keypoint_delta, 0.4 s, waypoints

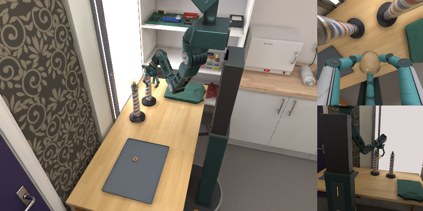R -56 959 1399, 1 100 -3, 96 0 29, 50, tips 0 -34 152, 28 16 152, -29 17 152. Base. Camera 1271, -1 64 77, 100 1 0

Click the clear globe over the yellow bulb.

R467410619510500507485501488t500513496i482490493m518490493 B500500500
